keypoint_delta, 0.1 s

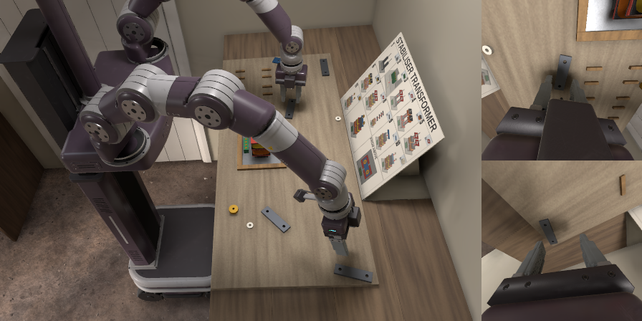R 175 887 454, 26 96 -8, 36 -2 93, 68. L 87 933 997, 0 100 0, -98 0 22, 38. Base. Camera 1007, -7 78 62, 100 9 0

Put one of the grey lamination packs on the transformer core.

R515519468508496496499500499 L500500500 B500500500
